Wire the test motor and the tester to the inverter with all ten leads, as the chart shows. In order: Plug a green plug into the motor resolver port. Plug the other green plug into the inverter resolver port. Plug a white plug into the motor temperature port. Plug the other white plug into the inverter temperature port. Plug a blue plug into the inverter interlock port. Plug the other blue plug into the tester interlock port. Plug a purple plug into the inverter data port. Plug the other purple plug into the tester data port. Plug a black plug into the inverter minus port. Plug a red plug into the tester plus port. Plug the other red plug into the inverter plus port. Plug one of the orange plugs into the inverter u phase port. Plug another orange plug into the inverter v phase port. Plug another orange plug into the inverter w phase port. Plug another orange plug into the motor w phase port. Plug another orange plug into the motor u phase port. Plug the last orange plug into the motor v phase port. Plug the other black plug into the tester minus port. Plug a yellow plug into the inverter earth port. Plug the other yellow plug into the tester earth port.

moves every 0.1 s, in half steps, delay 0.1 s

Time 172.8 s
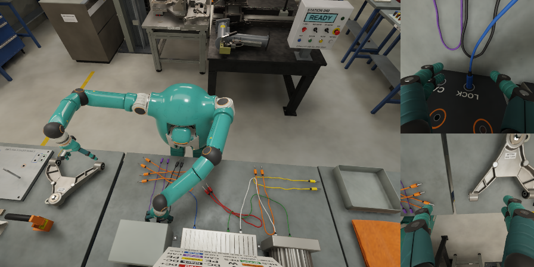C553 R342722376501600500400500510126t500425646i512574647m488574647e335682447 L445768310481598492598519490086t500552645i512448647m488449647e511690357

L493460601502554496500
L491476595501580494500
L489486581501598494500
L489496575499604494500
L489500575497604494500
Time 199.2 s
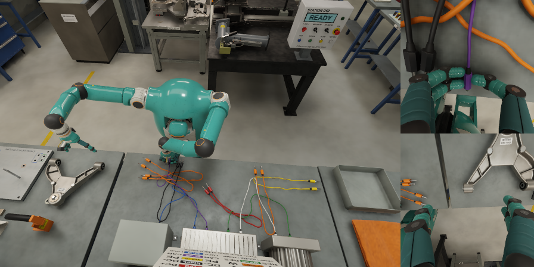C553 R337722388500600500400500510126t500425646i512574647m488574647e330682460 L448788403500600501400500502008t500514628i512488629m488489630e503692370

hold
Li500507497m500507497
hold
hold
L500498500
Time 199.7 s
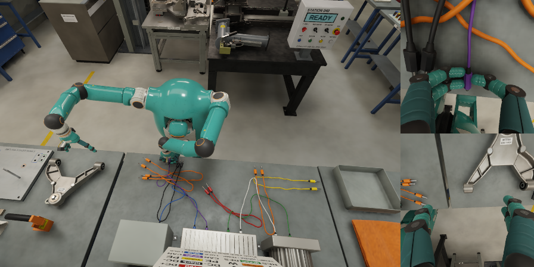C553 R337722388500600500400500510126t500425646i512574647m488574647e330682460 L448788403500600501400500502008t500514628i512489630m488489630e503692370

L500494500
L500484498
L500472498
L502458498
L502448498e510458501
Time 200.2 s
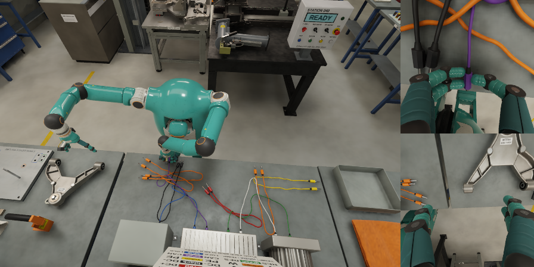C553 R337722388500600500400500510126t500425646i512574647m488574647e330682460 L448783403500600501400500502008t500514628i512489630m488489630e504689370

L502442498
L502438498
L502428496502494500500
L501412492500484500500
L501404490500468500500
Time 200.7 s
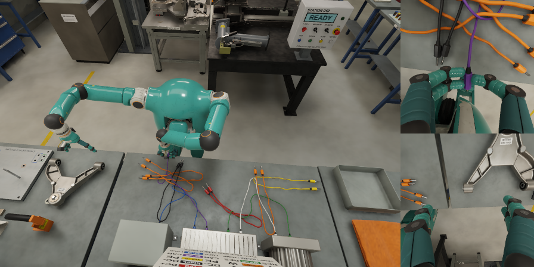C553 R337722388501600500400500510126t500425646i512574647m488574647e330683460 L449765402500600502400500498008t500514628i512489630m488489630e509678370

L501400490500450498500e528432516
L501398488500438498500e526432520
L501398486500434498500e528432523
L501400486502434500500e529434527
L501400486500436500500
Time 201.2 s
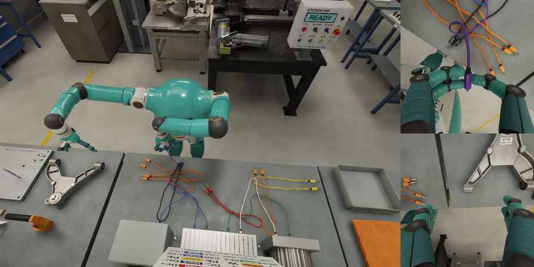C553 R337722388501600500400500510126t500425646i512574647m488574647e330682460 L449738398499600501414500449008t500514628i512489630m488489630e516660375

L501400484500436498500
L500400482500434498500
L498398482500434500500
L501398484500434500500
L501402484500440498500
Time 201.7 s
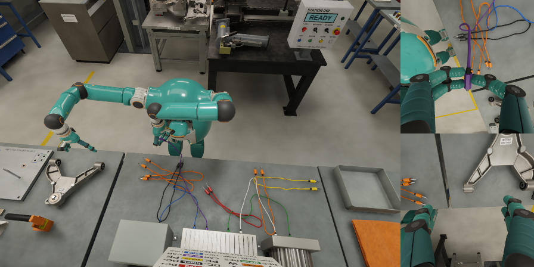C553 R337722388500600500400500510126t500425646i512574647m488574647e330682460 L449710394498600501460500408008t500514628i512489630m488489630e523644384

L499408484500446498500
L499424486500462500500
L499446490500480500500
L499470494
hold
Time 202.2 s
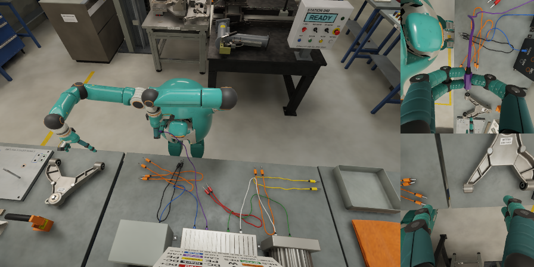C553 R337722388500600500400500510126t500425646i512574647m488574647e330682460 L449689391498600501495501400008t500514628i512489630m488489630e524635392

hold
hold
hold
hold
hold
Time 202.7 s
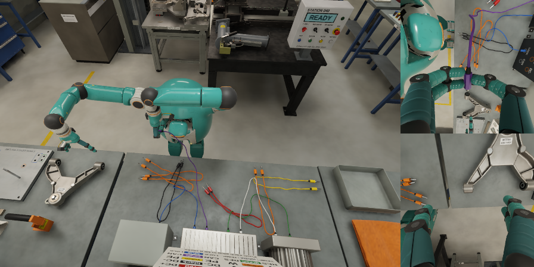C553 R337722388500600500400500510126t500425646i512574647m488574647e330682460 L449689390498600500495500400008t500514628i512489630m488489630e524634392

hold
B501497500
B503491500
B505483500
L494500499 B507476500
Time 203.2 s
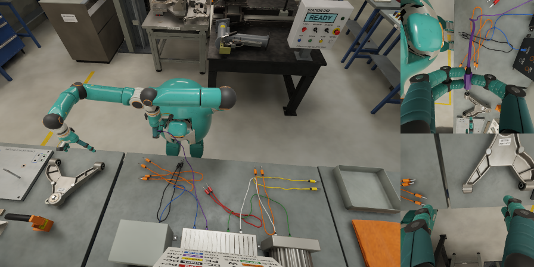C553 R335722388500600500400500510126t500425646i512574647m488574647e329682459 L447689390498600500494500400008t500514628i512489630m488489630e523634392

B509471500
B510468500
Lt500493497i500508495m500506497 B510468500
B509470500
B508473500
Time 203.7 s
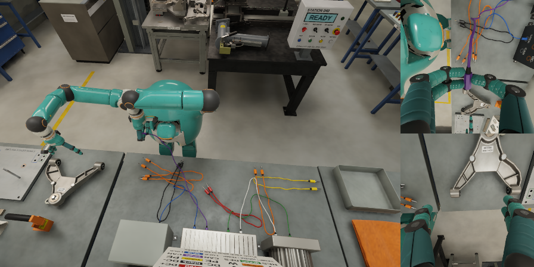C553 R318722384501600500400501510126t500425646i512574647m488574647e313682456 L430689386498600500494500400008t500514628i512489630m488489630e507634388

B507478500
B505485500
B502493500
hold
B500502500
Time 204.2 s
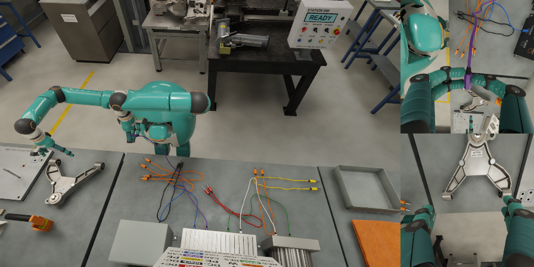C553 R308722382501600500400501510126t500425646i512574647m488574647e302682454 L421689384499600501495500400008t500514628i512489630m488489630e496634386

B498507500
B497510500
hold
hold
hold
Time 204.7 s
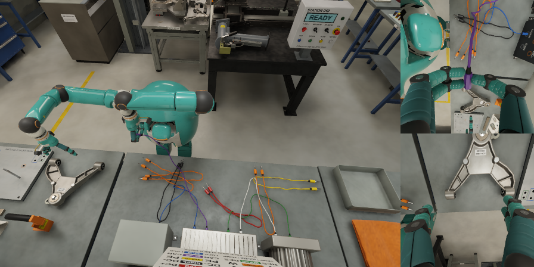C553 R313721383500600500400500510126t500425646i512574647m488574647e305682455 L425689385498600500495500400008t500514628i512489630m488489630e499634387

hold
hold
hold
hold
hold
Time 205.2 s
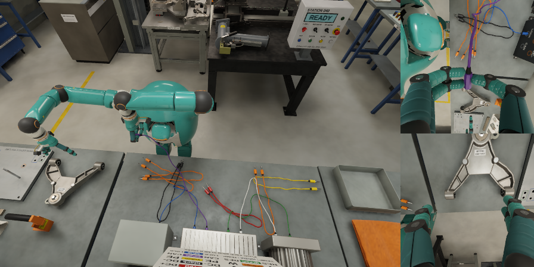C553 R312722383500600500400500510126t500425646i512574647m488574647e305682454 L424689385498600500495500400008t500514628i512489630m488489630e499634387

hold
hold
hold
hold
hold
hold
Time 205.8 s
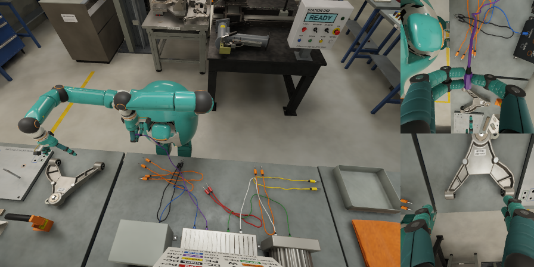C553 R312722383500600500400500510126t500425646i512574647m488574647e305682455 L424689385498600500495500400008t500514628i512489630m488489630e499634387

hold
B500501500
B499503500
B498505500
B498505500
B500499500
hold
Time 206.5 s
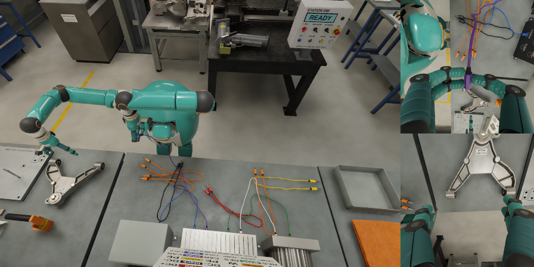C553 R314722383500600500400500510126t500425646i512574647m488574647e307682455 L426689386498600500495500400008t500514628i512489630m488489630e501634387

hold
hold
hold
hold
hold
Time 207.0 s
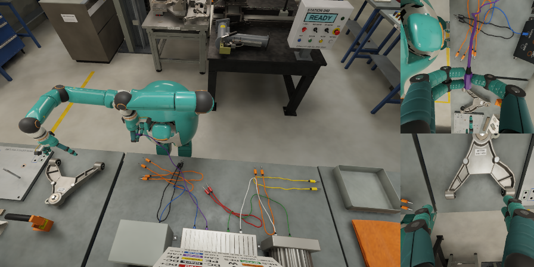C553 R313722383500600500400500510126t500425646i512574647m488574647e306682455 L425689385498600500495500400008t500514628i512489630m488489630e500634387

L496502496
L495512486500498500500
L490528475500494500500
L480550454502478500500
L470568433504462502500
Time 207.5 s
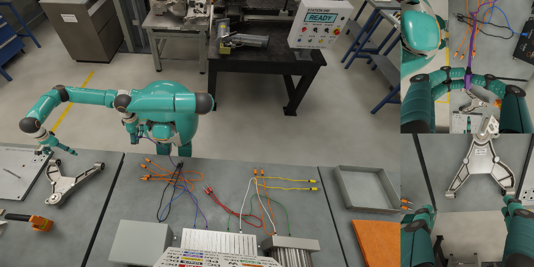C553 R313722383500600500400500510126t500425646i512574647m488574647e306682455 L424692383498600500497500400008t500514628i512489630m488489630e499636386

L466584419504448504500
L468594413504438504500
L478600414502432504500
L486606417503432506500
L501610422503432506500
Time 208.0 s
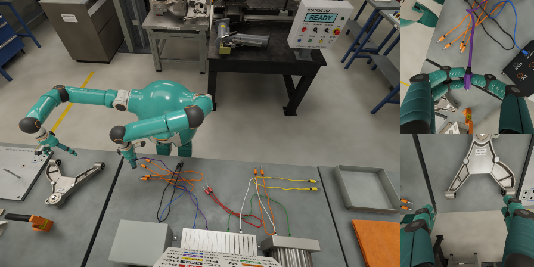C553 R313722383500600500400500510126t500425646i512574647m488574647e306682455 L416715361495600503545505411008t500514628i512489630m488489630e490647377

L515614426501432506500
L534614437501432506500
L547614445501434508500
L549614443499434508500
L542612438499436506500
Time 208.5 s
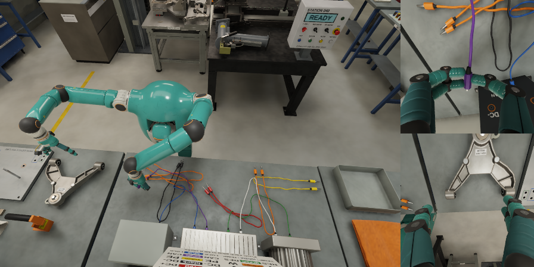C553 R313722383500600500400500510126t500425646i512574647m488574647e306682455 L422746343488599500589510455008t500514628i512489630m488489630e492661370

L527604423498452504500
L512594411498472502500
L499572404498488500500
L493550408
L492526430
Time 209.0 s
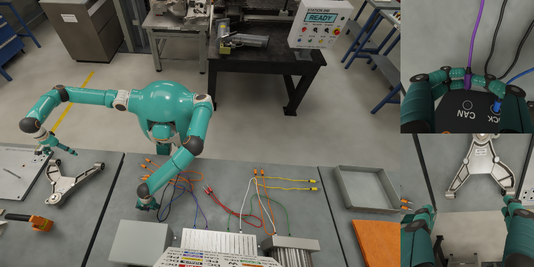C553 R313722383500600500400500510126t500425646i512574647m488574647e306682455 L428772321486599495599513490008t500514629i512489630m488489630e489681364

L494510456
L496500478498500502500
L497500492
L500498496
hold
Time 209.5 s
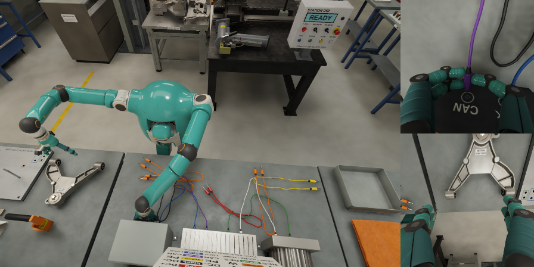C553 R313722383500600500400500510126t500425646i512574647m488574647e306682455 L427776310486599495599514491008t500514629i512489629m488489630e483692364

hold
L500500500
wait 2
L501500492
L501498486
L501500486
L499500488
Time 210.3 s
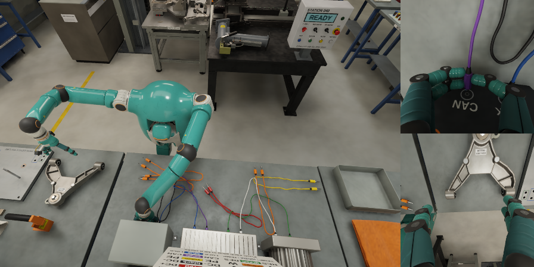C553 R313722383500600500400500510126t500425646i512574647m488574647e306682455 L427776308486599494599514491008t500514629i512489629m488489630e482694364

L499500486
L497498486i500507497
L497500488
L499500488
hold
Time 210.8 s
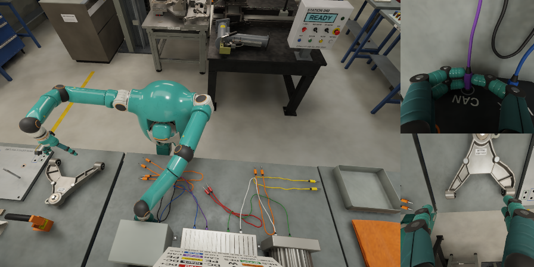C553 R313722383500600500400500510126t500425646i512574647m488574647e306682455 L427776305486599495599514491008t500514629i512489630m488489630e479698365

L499498492
hold
hold
L500500496500500500500t500494498i500506497m500504499
L500500500t500498499i500502499m500501499
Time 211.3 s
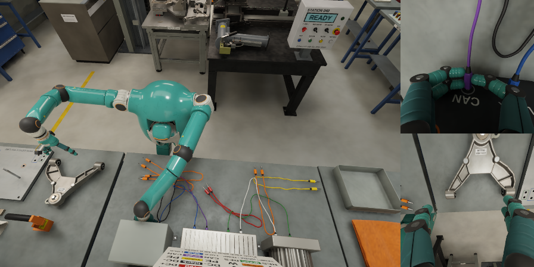C553 R313722383500600500400500510126t500425646i512574647m488574647e306682455 L427776305486599495599514491008t500514629i512489630m488489630e478698366

Lt500501500i500499500m500499500
Lt500502500i500498500m500498500
L502498502496500500500t500503500i500497500m500497500
L505496508492500501500t500504500i500496500m500496500
L505496508
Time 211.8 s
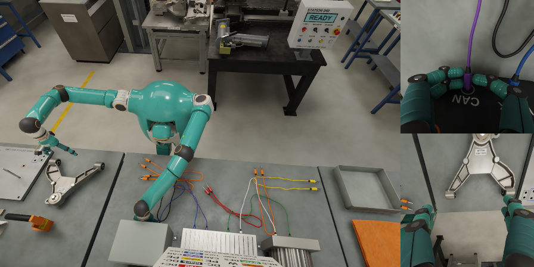C553 R313722383501600500400500510126t500425646i512574647m488574647e306682455 L427776305486599493599514490014t500517629i512486631m488487630e479697365

Lt500501500i500497500m500497500
Lm500498500
Lm500498500
Lt500494500i500504500m500504500
L500502500i500505500
L500504500i500505500
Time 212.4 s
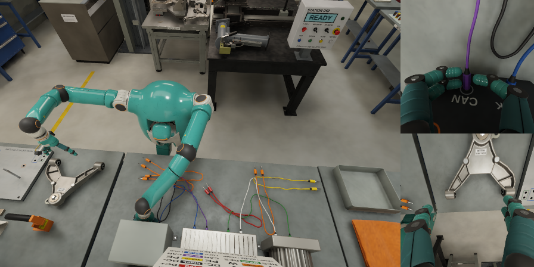C553 R313722383500600500400500510126t500425646i512574647m488574647e306682455 L427775306485599491599514490014t500516629i512485631m488485630e482693364

L500504500t500497500i500505500m500505500
Lt500502500i500505500m500499500
Lt500495497i500505497m500505498
Lt500488492i500509493m500510494
L500500498t500485490i500511492m500512493
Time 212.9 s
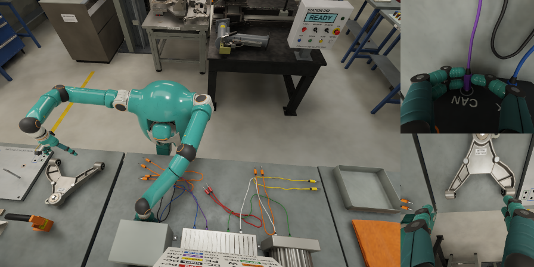C553 R313722383500600500400500510126t500425646i512574647m488574647e306682455 L427776306485599491599514490008t500514629i512489630m488488630e482694364

L500498496t500489493i500508495m500509495
L501498492t500489494i500509496m500510495
L501498486t500487493i500511495m500512494
L500498480t500486491i500513493m500513493
L500498476t500484489i500515491m500514492
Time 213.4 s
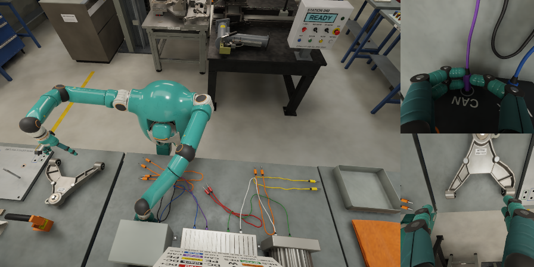C553 R313722384500600500400500510126t500425646i512574647m488574647e306682455 L427776306486599492599514490006t500512628i512489630m488489629e481695364

hold
L502496478
Lt500484490
hold
hold
L501498488498500500500t500492495i500508496m500507496
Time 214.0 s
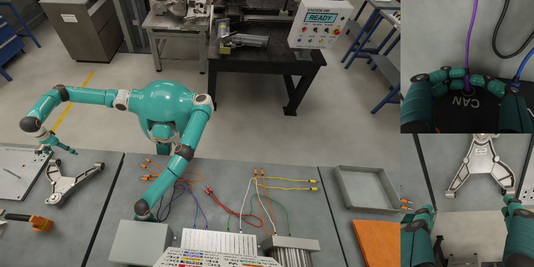C553 R313722384500600500400500510126t500425646i512574647m488574647e306682455 L427776305486599492599514490005t500512627i512489630m488489629e479697365

L500500498500500500500t500500499i500501500m500501500
L500502500502500500500t500501500i500499500m500499500
L500500498t500502500i500497500m500497500
L502496500500500500500t500503500i500496500m500496500
L504492502498498500500t500503500
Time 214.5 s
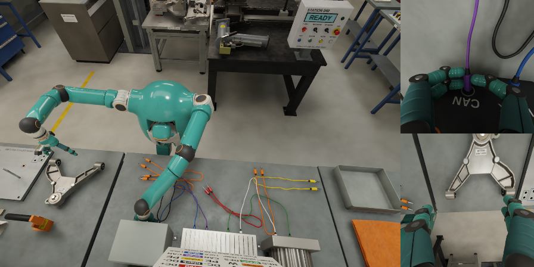C553 R313722383500600500400500510126t500425646i512574647m488574647e306682455 L427776305486599492599513490010t500515628i512488630m488488629e480695364

L504494502i500498500
Li500497500m500498500
Lt500501501
Lm500498501
Lt500496501i500504500m500503501
L500502500t500495501m500504501
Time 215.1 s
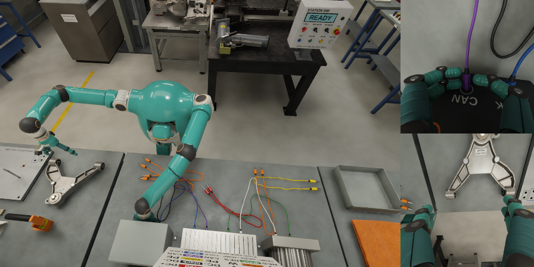C553 R313722383500600500400500510126t500425646i512574647m488574647e306682455 L427775306486599491599513490018t500518628i512483630m488484630e482694364

L500504500t500495501
Lt500496500i500505500m500505500
Lt500502500m500499500
Lt500498498i500502499m500503498
Lt500491494i500507496m500509495
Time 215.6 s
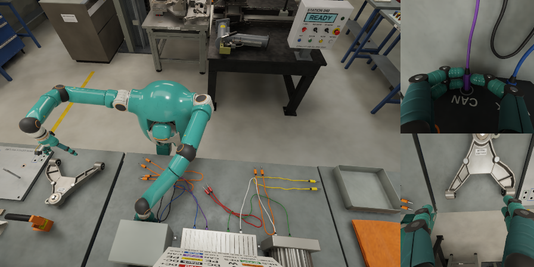C553 R313722383501600500400500510126t500425646i512574647m488574647e306682455 L427776306486599491599513490009t500514630i512488631m488487631e482694364

Lt500484490i500511493m500513493
L500500498t500489493i500508495m500510495
L499500492t500488493i500510495m500512495
L499500486t500487491i500512493m500513493
L500498480t500485490i500513492m500514492
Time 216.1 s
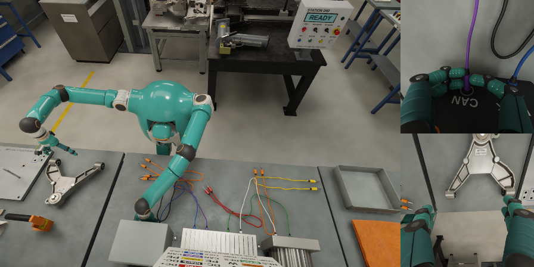C553 R313722383500600500400500510126t500425646i512574647m488574647e306682455 L427776306486599492599513490006t500512628i512489630m488488630e481695364

L500498476t500484490i500514492m500515492
Lt500484489
hold
hold
L501498488498500500500t500492495i500508496m500508496
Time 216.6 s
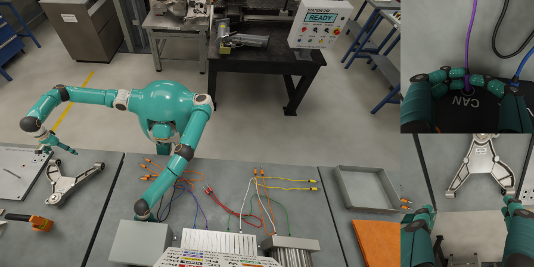C553 R313722384500600500400500510126t500425646i512574647m488574647e306682455 L427776305486599492599513490005t500512628i512489630m488489629e479697365

L500500498500500500500t500500501i500501500m500501500
L500500500502500500500t500501500i500499500m500499500
Lt500502500i500497500m500497500
L502498502500500500500t500503500i500496500m500496500
L505494506498498500500t500503500i500496500
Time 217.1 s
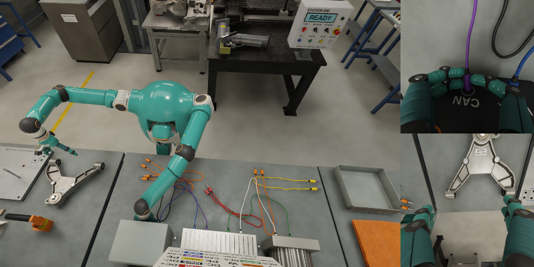C553 R313722383501600500400500510126t500425646i512574647m488574647e306682455 L427776306486599492599513490010t500514628i512487630m488487630e480695364

hold
Lt500502500i500498500m500498500
hold
Lt500502501
Lt500496501i500504500m500504500
L500502500t500495501m500504501
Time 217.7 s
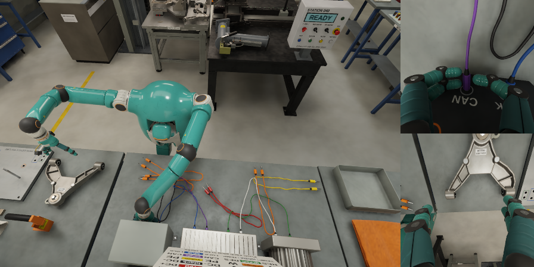C553 R313722383500600500400500510126t500425646i512574647m488574647e306682455 L427775306486599491599513490018t500518629i512483630m488483630e482693364

L500504500i500505501m500504501
Lt500496500i500505500m500505500
Lt500502500i500505500m500499500
Li500505500m500499500
Lt500497497i500502498m500504498
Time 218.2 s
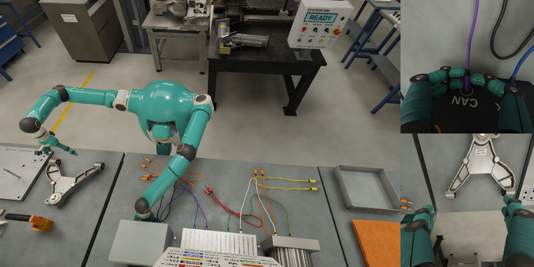C553 R313722383500600500400500510126t500425646i512574647m488574647e306682455 L427776306486599491599513490009t500514630i512489631m488487631e482693364

Lt500488493i500506495m500510495
L502500498t500487493i500507495m500510495
L499500490i500509495m500511494
L499500484t500488493i500510495m500512494
L498498478t500487492i500511494m500513493
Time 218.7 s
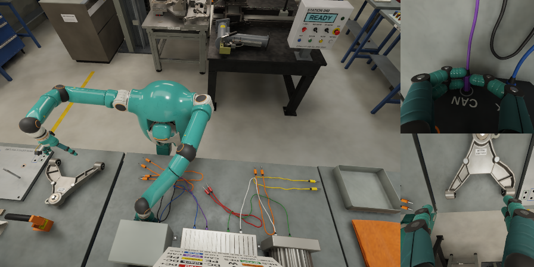C553 R313722383500600500400500510126t500425646i512574647m488574647e306682455 L427776306486599492599513490005t500512628i512491630m488488630e481694364

L499498472t500485490i500513492m500514492
Lt500483489i500514492m500515492
Lm500515492
hold
hold
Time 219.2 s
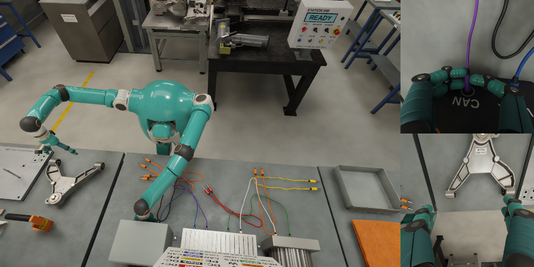C553 R313722384500600500400500510126t500425646i512574647m488574647e306682455 L427776306487599493599513490005t500512628i512491630m488489630e479697365

L501498488498500500500t500485490i500512493m500513493
L500500498500500500500t500493495i500504497m500505497
L500502500t500503500i500495500m500496500
L500502498498498500500t500507501i500491501m500493501
L498500496484490499500t500507502i500491502m500493501
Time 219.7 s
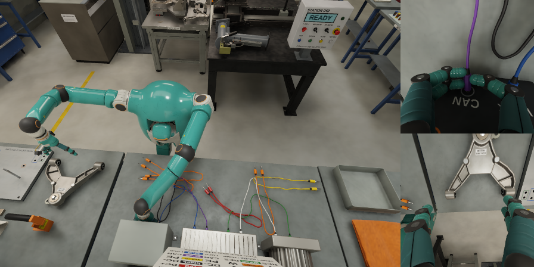C553 R313722383500600500400500510126t500425646i512574647m488574647e306682455 L427776306487599492599513490007t500513628i512490629m488488630e480695364

L498500498472482501500t500506502i500493502
L500500502476484502500t500502500i500498500m500498500
L502500504490492503500
Lt500499500
L500500498t500499500
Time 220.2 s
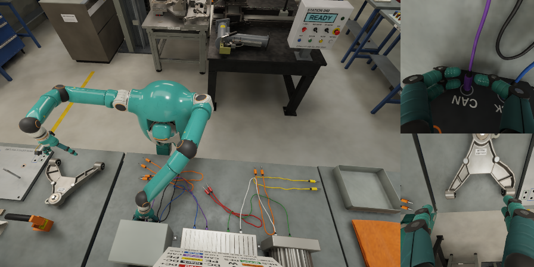C553 R313722383501600500400501510126t500425646i512574647m488574647e306682455 L427776305487596475599513498021t500520629i512482630m488482631e483686364

hold
Lt500498500i500501500m500502500
Lt500495500i500505500m500505500
L500504500
Lt500496500i500505500m500505500
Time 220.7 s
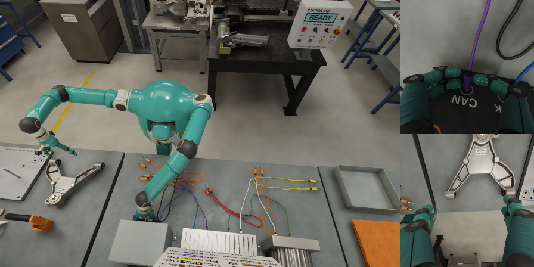C553 R313722383500600500400500510126t500425646i512574647m488574647e306682455 L427776305487596475599513498017t500517629i512483630m488484630e483686364

Lt500502500i500505500m500505500
Li500505500m500501500
Li500505500m500499500
L502496498512508499500i500505500
L504492498526518498500t500498499i500500499m500502499
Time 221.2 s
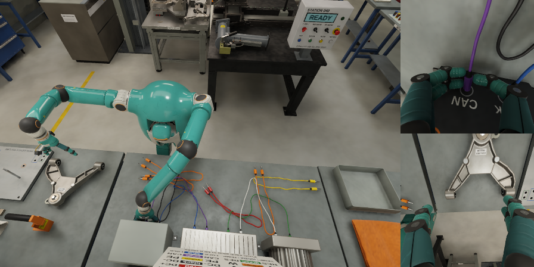C553 R313722383501600500400500510126t500425646i512574647m488574647e306682455 L427777305487596475599513498012t500518630i512490631m488487631e483687364

L504494496524518500500t500491496i500504497m500507497
L501498490512508501500t500486493i500508495m500511495
L499498486t500484490i500513492m500513493
L500498482t500484490i500514491m500513493
L500498480498500500500t500483489i500515490m500513492
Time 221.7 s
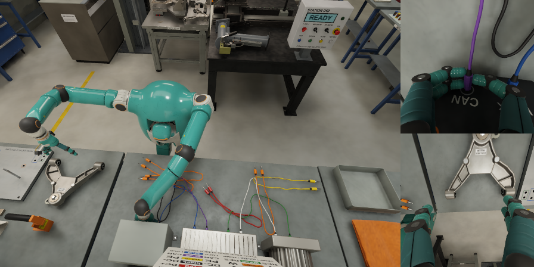C553 R313722383500600500400500510126t500425646i512574647m488574647e306682455 L427776305486599492599513490007t500515629i512491630m488490630e480696365

hold
hold
hold
L501498494500500500500t500489493i500510494m500509495
L500500498t500497499i500503499m500502499
L500500500t500501500i500499500m500499500
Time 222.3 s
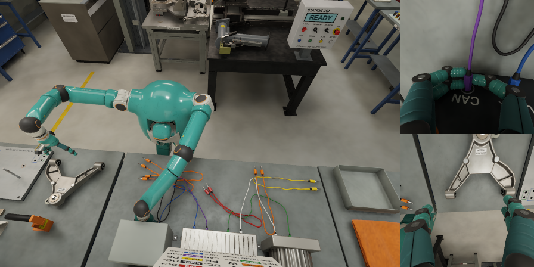C553 R313722383500600500400500510126t500425646i512574647m488574647e306682455 L427776304486599492599513490007t500514628i512491630m488490629e478698365

L500498500t500502500i500498500m500498500
L501490506t500503500i500497500m500497500
L501476514t500504500i500494500m500495500
L503458530t500505500i500493499m500495500
L504446546t500501500i500495500m500496501
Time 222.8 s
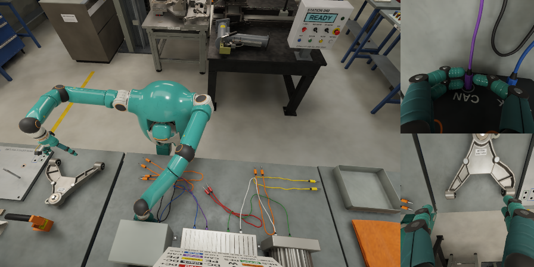C553 R313722383500600500400500510126t500425646i512574647m488574647e306682455 L427774305486599492599513490015t500519629i512487631m488486630e481694364

L508444568e543404504
L510452587502500498500
L510470591
L510492583m500499500
L508500562
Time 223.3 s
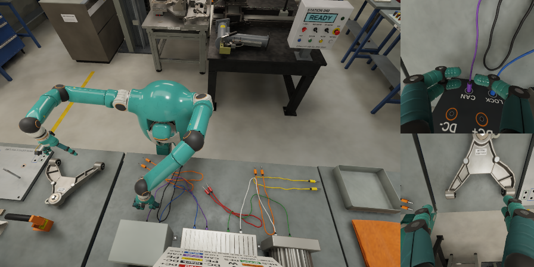C553 R313722383501600500400501510126t500425646i512574647m488574647e306682455 L429761324487599491599512490020t500520629i512482631m488482630e492670366

L506500538
L502500518
hold
hold
Lt500500501
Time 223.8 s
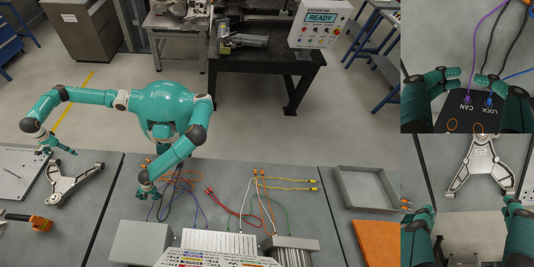C553 R313722383500600500400500510126t500425646i512574647m488574647e306682455 L430761334487599492599512490021t500520629i512482631m488482631e494664368

Lt500505506i500494505m500495505
Lt500519515i500478515m500479515
Lt500541517i500459517m500459517
Lt500543511i500454510m500454510
Lt500531502i500470502m500470502
